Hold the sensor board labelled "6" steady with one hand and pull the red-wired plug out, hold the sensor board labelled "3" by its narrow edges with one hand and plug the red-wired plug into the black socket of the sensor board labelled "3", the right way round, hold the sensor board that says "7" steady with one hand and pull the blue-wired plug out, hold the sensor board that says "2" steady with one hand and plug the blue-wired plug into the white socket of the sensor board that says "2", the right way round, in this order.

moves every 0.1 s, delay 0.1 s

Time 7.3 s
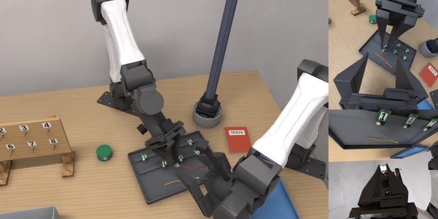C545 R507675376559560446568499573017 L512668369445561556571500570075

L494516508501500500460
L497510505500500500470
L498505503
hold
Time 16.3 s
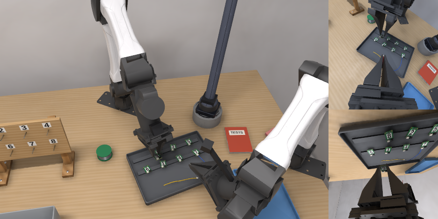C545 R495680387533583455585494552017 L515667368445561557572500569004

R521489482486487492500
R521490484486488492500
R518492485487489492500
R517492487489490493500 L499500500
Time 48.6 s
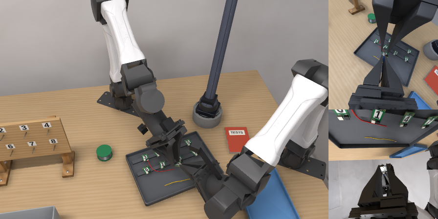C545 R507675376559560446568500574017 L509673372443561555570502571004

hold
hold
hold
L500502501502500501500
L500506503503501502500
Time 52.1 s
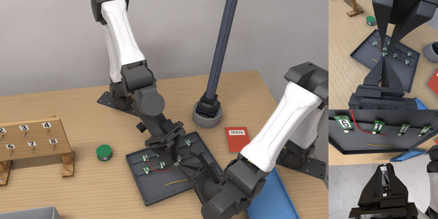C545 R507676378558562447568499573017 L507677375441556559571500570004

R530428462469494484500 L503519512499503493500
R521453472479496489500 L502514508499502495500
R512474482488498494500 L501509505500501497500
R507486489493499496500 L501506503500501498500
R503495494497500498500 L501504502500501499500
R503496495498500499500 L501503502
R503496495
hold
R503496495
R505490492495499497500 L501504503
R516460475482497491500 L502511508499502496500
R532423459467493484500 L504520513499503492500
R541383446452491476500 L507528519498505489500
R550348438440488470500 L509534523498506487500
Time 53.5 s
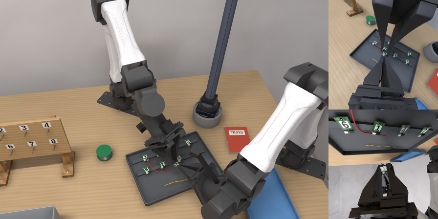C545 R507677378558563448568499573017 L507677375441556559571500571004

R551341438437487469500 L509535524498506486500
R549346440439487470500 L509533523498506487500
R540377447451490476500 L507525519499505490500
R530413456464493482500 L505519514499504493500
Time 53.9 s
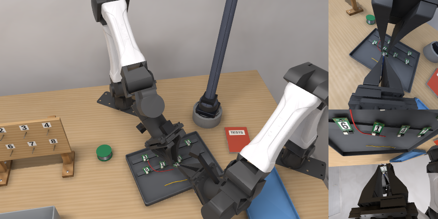C545 R507677378558563449568497573017 L508677375441556559571500571004

R521442467475496488500 L504513510500503495500
R513465477484498493500 L502508507500502497500
R507479484490499496500 L501505505500501498500
R503488490494500498500 L501503503500501499500
R504490492495500498500 L501502503500501499500
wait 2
R516453472479497490500 L502510509500502496500
R529415456464494483500 L503518514499504493500
R539374447450491475500 L505527519498505489500
R546338441437488469500 L507534523498506487500
R548330442435487468500 L508535524498507487500
R547337444437487470500 L508533523
R539369450448490476500 L507527519499505489500
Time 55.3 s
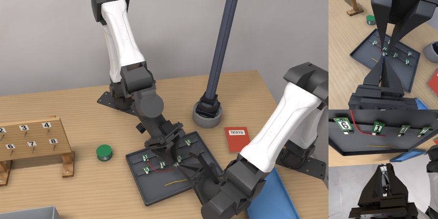C545 R507676377559562448568498574017 L507677375442556559571500570004

R531405457461493482500 L504521515499504492500
R522434467473496487500 L503515511500503494500
R514459476482498492500 L501511508500502496500
R509474483488499495500 L501507506500501497500
R506484489492499497500 L501505505500501498500
R506486490493499497500 L501504505
hold
R506485490
hold
R505487491
R503491494496500498500 L501502504500501499500
R501496498498500500500 L500501502
R500497498499500500500 L500501502500501500500
R499496497
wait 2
L500501502500500499505
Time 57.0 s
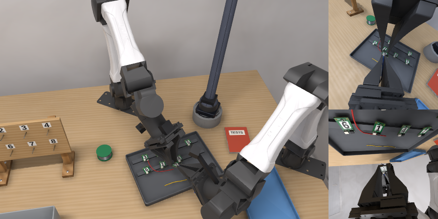C545 R506678378558564449568497573017 L507677374441555559571500571004

hold
L500501502500501500500
hold
hold
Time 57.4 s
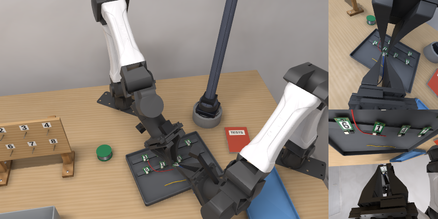C545 R506678378558564449568497573017 L507677374441555559571500571009

hold
hold
hold
hold
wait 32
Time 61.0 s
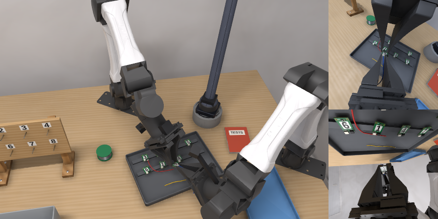C545 R506678378558564449568497573017 L507677375441555559571500571009

hold
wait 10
L501498500499500500500
L501496498
L501495498
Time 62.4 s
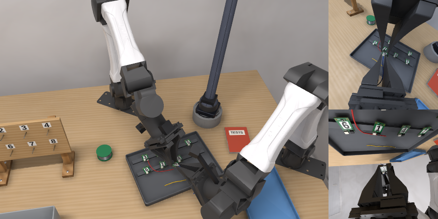C545 R506678378558564449568497573017 L507677374441556558570501571009

L501495498499500499500
hold
hold
hold
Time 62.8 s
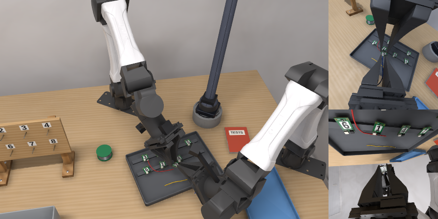C545 R506678378558564449568497573017 L508676374442557558571500571009

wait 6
L499500496
L499502496500499500500
hold
hold
L500501498
hold
hold
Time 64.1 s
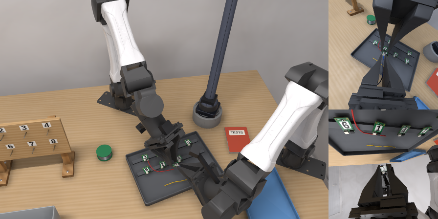C545 R506678378558564449568497573017 L508676373441557558570500571009

L500501500501500500495
L500500501500500500495
L500500500500500500500
L500500499500500500506
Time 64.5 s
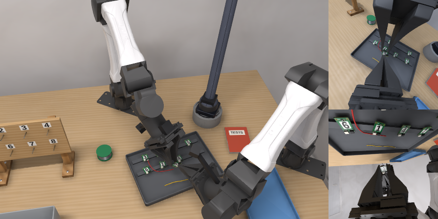C545 R506678378558564449568497573017 L508676374441556558570500571001

hold
L500500500500500500497
hold
hold
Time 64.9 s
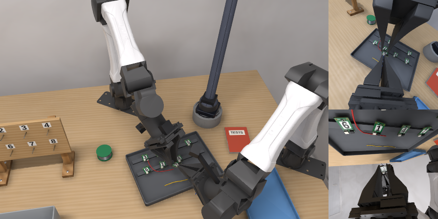C545 R506678378558564449568497573017 L508676374441556558570500571000

L500500499500500500506
L500500500
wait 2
R501495496498500499500
R502493495497500499500 L500501500
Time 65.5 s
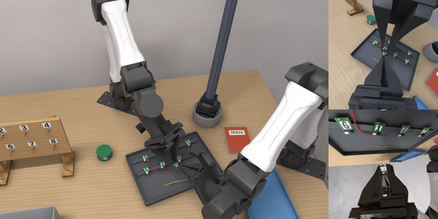C545 R506678378558564449568497573017 L508676374441556558570500571002

R504491494496499498500 L501502501500500499500
R503490493495500498500
R505489493
L501503500
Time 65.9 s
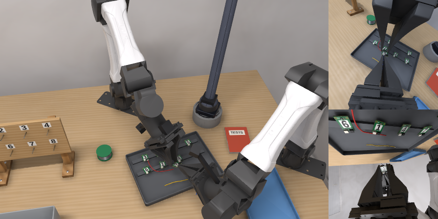C545 R506677378558563449568497574017 L508676374442556558571500571002

hold
hold
R513467481486498493500 L502507505500501497500
R523443470476496488500 L503513508499502495500
R533408458463493482500 L504520512499503492500
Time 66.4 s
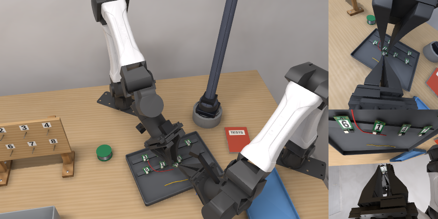C545 R506677378558563449568497574017 L508676374442556558571500571002

R541377449451490476500 L505527516498505489500
R543371448449489475500 L506528517
R542376451451490476500 L505527517
R535402459461492481500 L504522513499503492500
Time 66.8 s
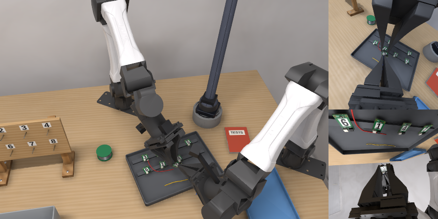C545 R507676377559561447568498574017 L508676374442557558571500570002

R527431467472494487500 L503517509500502494500
R518454477481496491500 L502512505500501495500
R511474486489498495500 L501508502500501497500
R506486493494499497500 L501505501500500498500
R503494498497500499500 L501503500500500499500
R503496499498499499500 L501503500
R502496498 L500503501
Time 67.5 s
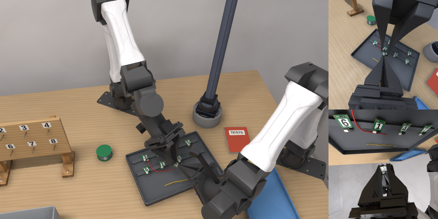C545 R506677378558563448568498573017 L508676373441556558570500571002

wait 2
L500502499500500499508
R502496498498500499500
L500502501
hold
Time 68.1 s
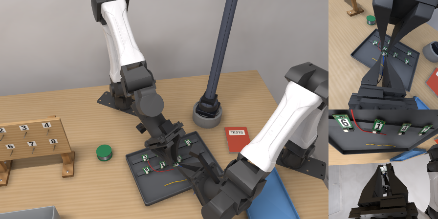C545 R506677378558563448568498573017 L508676374441556558571500571010

L499502501
L497502504499500499500
L497502505
R502496498 L499501504499501500500
hold
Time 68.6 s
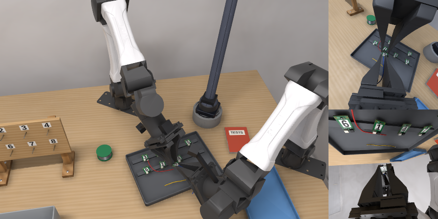C545 R506677378558563448568498573017 L507676374442557558570500571010

hold
L499500503499501499490
hold
hold
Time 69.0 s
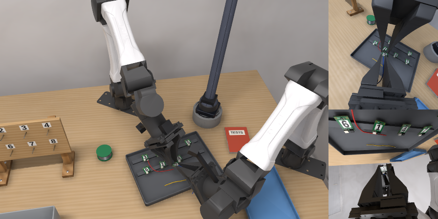C545 R506677378558563448568498573017 L507676375442557558571500571004

L499500503
hold
hold
R499501501500500500500 L499499502500501501500
R496506505503500501500 L499497502
R497506506503500502500
R497506506
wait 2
R499500501500500500500 L499499502
R502495498498500499500 L499500503499501500510
R503494497497499499500 L499500503499501500509
hold
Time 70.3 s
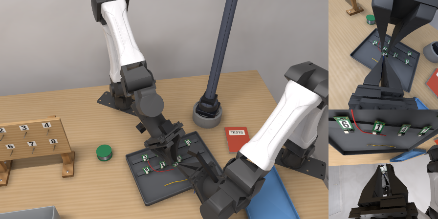C545 R506677378558563449568497573017 L507676375442557558571500571008

hold
R502494497 L500499503500501500537
L503493499500501501500
L507486495500501501540
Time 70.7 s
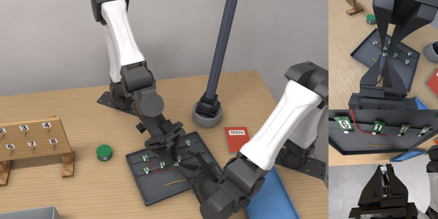C545 R506677379558563449568498574017 L507676375442557558571500571017

L512478490500501501536
R502494497498500499500 L515474485
R502494499499503500500 L515478484
R501495501502506501500 L512485487
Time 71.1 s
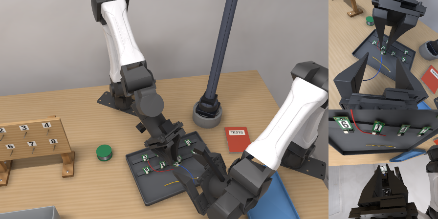C545 R506677379558563449567497574017 L511670371443557559571500570075

R501497507506508503500 L507491492
R501498512509511504500
R501500516511513505500 L500497499
R501500517512514505500
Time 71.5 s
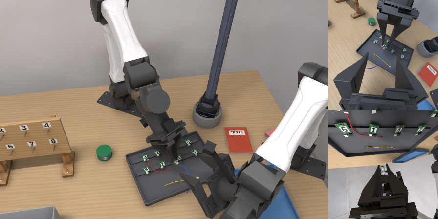C545 R507677381550569448575495566017 L515667368442557558571500570075

R500500518512515505500
R500501518512515506500
R500502518513514506500
R501502518513514506500
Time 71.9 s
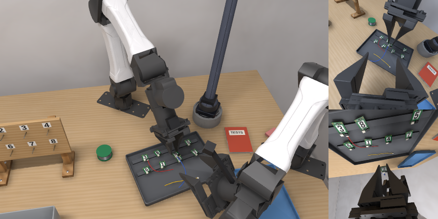C545 R507677388535580452587491549017 L515667368442557558571500570075

R501501518512515506500
R501502519513515506500
R500507521512514505500
R500513523512513505500
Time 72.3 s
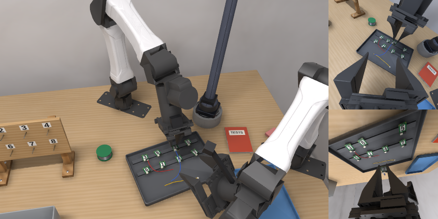C545 R507678396520590462595491529017 L515667368442557558571500570075

R500522525510511505500
R499529524508509504500
R498531520505506503500
R499528514504504502500
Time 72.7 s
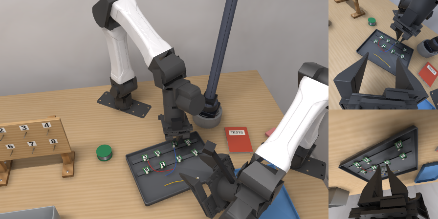C545 R507685405510595472599493513017 L515667368442557558571500570075

R500520508
R500513503
R500509501
R500508500
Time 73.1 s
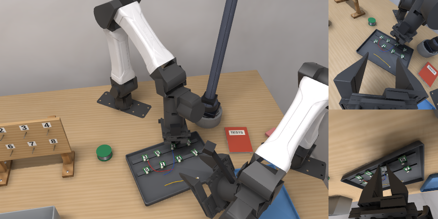C545 R507693409508597475599494510017 L515667368442557558571500570075

R499506501
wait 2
R500502501
R500501501500501500512
hold
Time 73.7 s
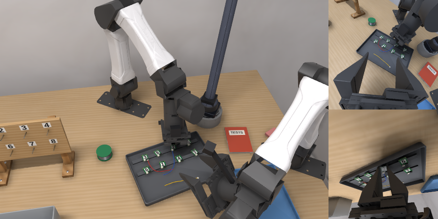C545 R507695409508596475599494510017 L515667368442557558571500570075

hold
hold
R500500501
R500491501
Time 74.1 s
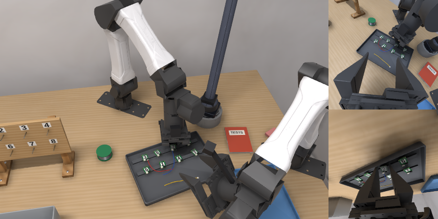C545 R507695409508596475599494509029 L515667368442557558571500570075

R499481501500499500510
R495467504497497499500
R490459510494494498516
R482460517491491496500
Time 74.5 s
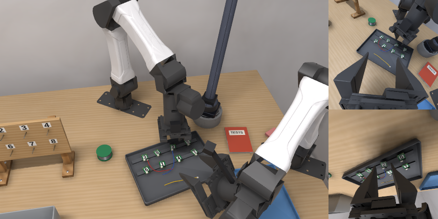C545 R507688409508596474599494511039 L515667368442557558571500570075

R477468521489488496514
R475474523488487496500
R477479522490488497506
R482485517492491498500
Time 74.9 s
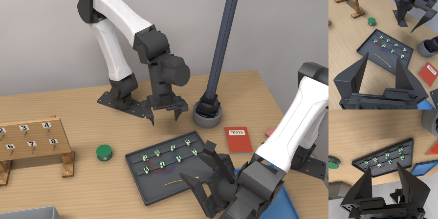C545 R499674416519591462596491526069 L515666368442557558571500570075

R487491512495494499500
R492496508498496499500
hold
hold
